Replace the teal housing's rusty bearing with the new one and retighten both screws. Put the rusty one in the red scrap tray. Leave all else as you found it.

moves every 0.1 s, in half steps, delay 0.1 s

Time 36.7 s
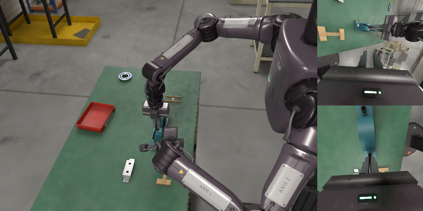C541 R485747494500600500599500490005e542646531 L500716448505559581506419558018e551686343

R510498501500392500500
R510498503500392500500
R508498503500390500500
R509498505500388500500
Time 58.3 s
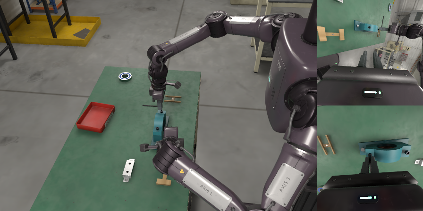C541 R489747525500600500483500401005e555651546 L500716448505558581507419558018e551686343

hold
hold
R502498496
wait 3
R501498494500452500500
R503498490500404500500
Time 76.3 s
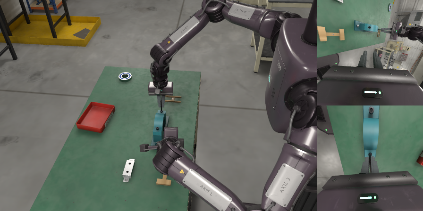C541 R491744526500600500401500512005e550632545 L500716448505558581507419558018e551686343

R508498497496610500500
R508500497496614502500
R508500495494614503500
R505498493492612501500
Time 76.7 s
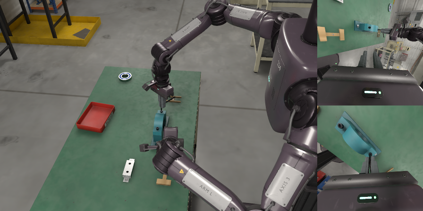C541 R492745525498600498443501582005e554638548 L500716448505558581507419558018e551686343

R503498494490612499500
R503498494488614497500e513520509
R501498494486614497500
R499498494486612495500
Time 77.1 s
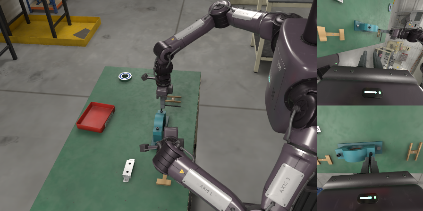C541 R492744524495600492526509596005e559643552 L500716448505558581507419558018e551686343

R499498494483612493500
R498498496483612491500
R498498498481612490500
R498498498481612490500e514520505
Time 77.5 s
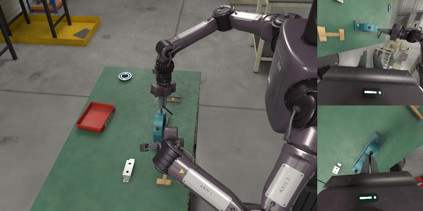C541 R491744523491598485590515541005e563648554 L500716448505558581507419558018e551686343

R498498498481612486500
R498496500478610484500
R496498502478610482500
R496498502478610482500e506516499
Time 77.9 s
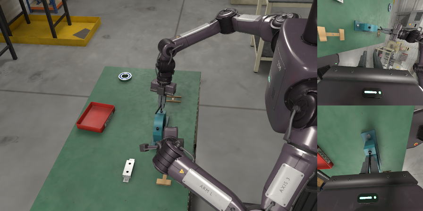C541 R490744524487597480590503456005e568653556 L500716448505558581507419558018e551686343

R498498502478610480500
R500498504478608478500
R502500504478608476500
R500500504480610474500
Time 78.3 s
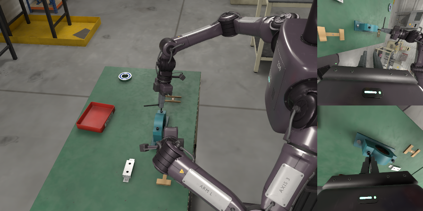C541 R490744525484596476526481405005e570657556 L500716448505558581507419558018e551686343

R503500506481610472500
R504500504482600476500e499514494
R504500500489562485500
hold
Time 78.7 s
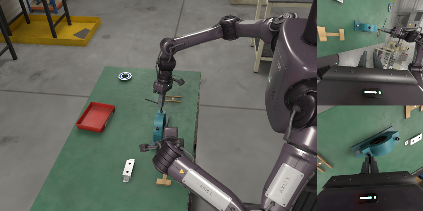C541 R490745526484596475450470419005e572661556 L499716448505558581507419558018e551686343

R502502498
R502506500
R504504502500500500500
R506500503
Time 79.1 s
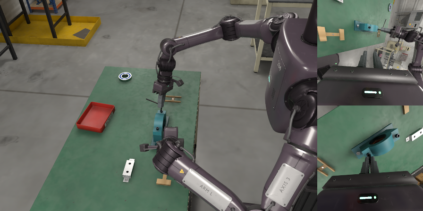C541 R490746526484595475447470421005e572661555 L500716448505558581507419558018e551686343

R508502503
R506502503504500500500
R504502498515500491500e467490485
R502500496526500482500
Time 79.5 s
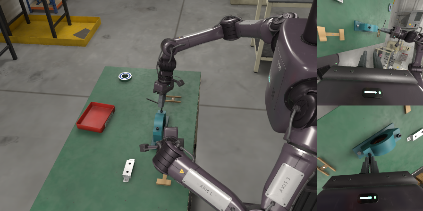C541 R490746527484596477446472420005e573661556 L500716448505558581507419558018e551686343

R499502492532500477500
R499502492530500479500e429490448
R499500494517500488500e451486464
R502498496
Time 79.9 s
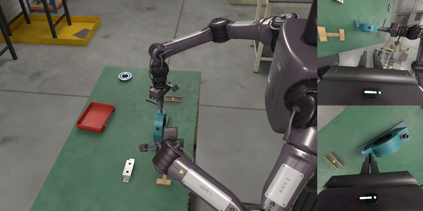C541 R489747526499600500444499417005e559659548 L499716448505558581507419558018e551686343

hold
hold
R502498498500500500500
hold
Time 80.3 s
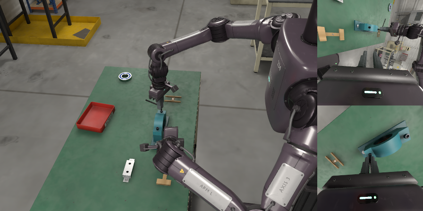C541 R489747526499600500444499417005e558658547 L500716448505559581507419558018e551686343

R502498496500492500500
R501498494500452500500e486476495
R501498492500410500500
R501498492500392500500
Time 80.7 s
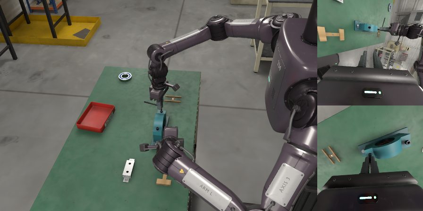C541 R489747525500600500466500406005e556655546 L500716448505558581507419558018e551686343

R503498492500390500500e483480493
R503498492500390500500
R505498491500390500500
R505498491500392500500
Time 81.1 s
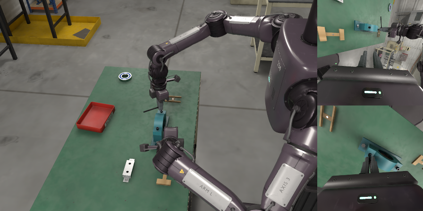C541 R489747524500600501548501413005e555650546 L500716448505558581507419558018e551686343

R507498493500390500500
R507498493500390500500e490478495
R508498495500390498500
R508498497500390498500
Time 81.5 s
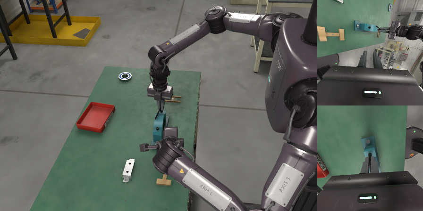C541 R490747523500600500598501478005e554646547 L500716448505558581507419558018e551686343

R508498497500390500500
R508498499500390500500
R508496499498390500500
R506498501498390500500
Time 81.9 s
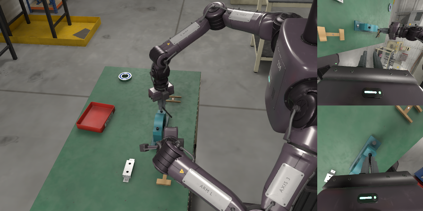C541 R491747523500600500581500559005e553642546 L500716448505558581507419558018e551686343

R506498501500390500500
R504498502500390500500
R504498502500390500500
R502498502500390500500
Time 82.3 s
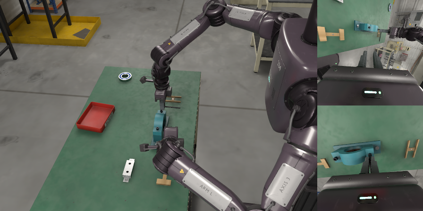C541 R492746524500600500509500600005e552637546 L500716448505558581507419558018e551686343

R500496502500390500500e487486489
R500496502500390500500e491494493
R498496502500390500500e495506494
R498496500500390500500
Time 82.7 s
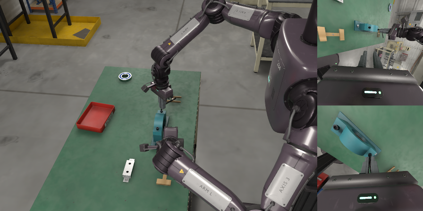C541 R492746526500600501431500572005e551634545 L500716448505558581507419558018e551686343

R498496500498394500500e491498493
R498496498500418500500
R500494498500446500500
R502488498500472500500
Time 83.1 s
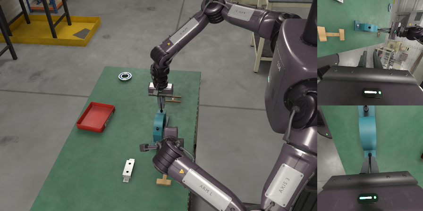C541 R491746526500600501401500511005e550633544 L500716448505558581507419558018e551686343

R502484498
R502488498
R504494500500510500500
R506496499498550500500
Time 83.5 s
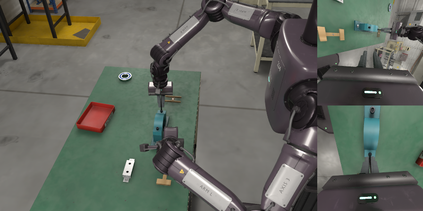C541 R491744526500600500400500504005e550631544 L500716448505558581507419558018e551686343

R508498499498592500500
R506500497498610500500
R508500497496612502500
R508498495494614503500
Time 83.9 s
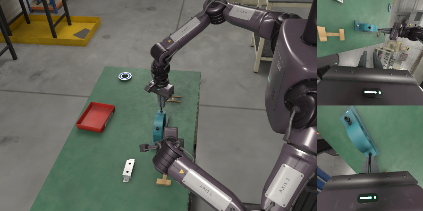C541 R492744525499600498426501567005e552635547 L500716448505558581507419558018e551686343

R505498493492614501500
R503498494490614499500
R503498494488612499500
R501498494486612497500e513520509
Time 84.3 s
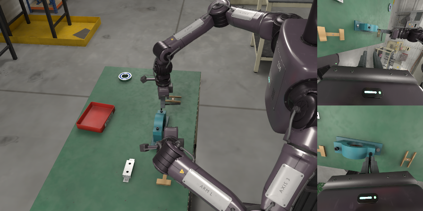C541 R492744524496600494504506600005e558641551 L500716448505558581507419558018e551686343

R499498494486614495500
R497498494483612493500
R500500496483612491500
R498498498481612490500
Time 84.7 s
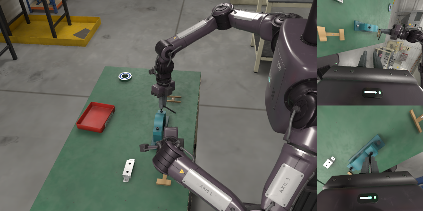C541 R492744523492599487579514560005e562646554 L500716448505558581507419558018e551686343

R498496498481612490500
R498496498481610486500e510520501
R498498500478610484500
R496498500478610484500
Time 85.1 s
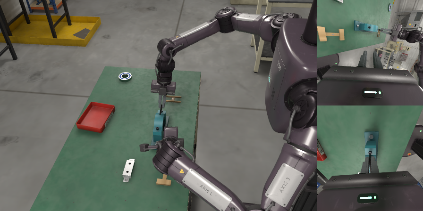C541 R491744523488597481597508477005e566651556 L500716448505558581507419558018e551686343

R496498502478610482500e508518499
R498498504478610478500
R500500504478610476500
R500500504478610476500
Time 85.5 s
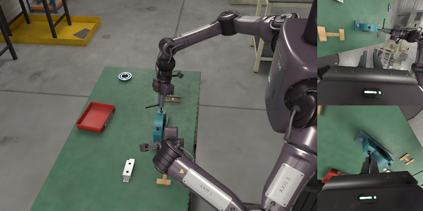C541 R490744524485596477546486412005e570655556 L500716448505558581507419558018e551686343

R502500504480608476500e504512498
R504500504482608474500
R504498504482602476500
R504500502489562485500
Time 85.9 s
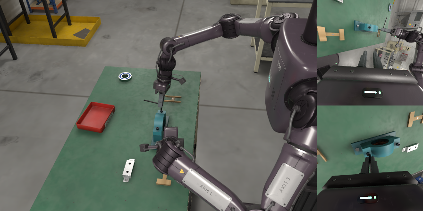C541 R490744526483596476463471412005e572659556 L500716448505558581507419558018e551686343

R502500500497520494500
R502502498
R502504498500500500500
R504504502
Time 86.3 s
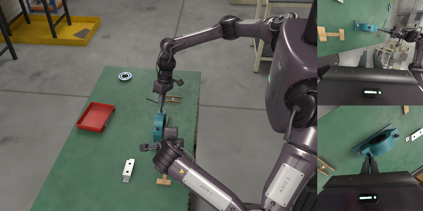C541 R490745526484596476446471421005e572660556 L500716448505558581507419558018e551686343

R506500503
R509502505
R506502503502500498500
R504502498513500491500e464494483
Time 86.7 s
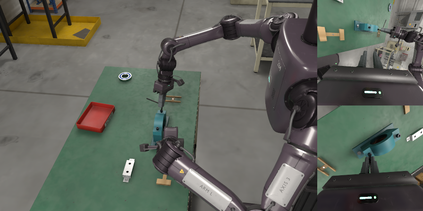C541 R490746527483595475446470421005e573660556 L500716448505558581507419558018e551686343

R502502496526500482500
R499504492532500479500
R499502492530500479500e427488448
R499500494519500488500e449484464
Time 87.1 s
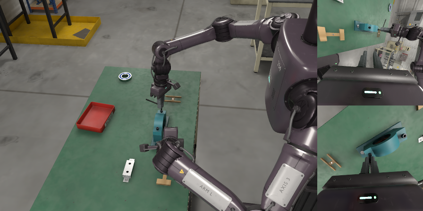C541 R490746526496600495444493418005e563659550 L499716448505558581507419558018e551686343

R502498496
hold
hold
hold
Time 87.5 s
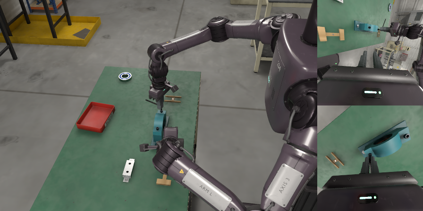C541 R489746526499600500444500417005e558657547 L500716448505558581507419558018e551686343

hold
R501498494500452500500
R499498492500404500500
R501498492500388500500e481478492
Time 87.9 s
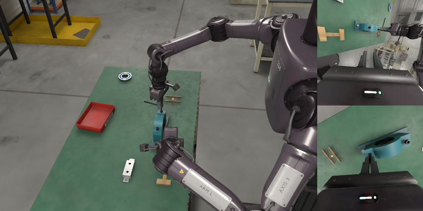C541 R489746525500600500466500406005e557657547 L500716448505558581507419558018e551686343

R503496492500388500500
R503496492500388500500
R505496491500388500500
R505496493500388500500
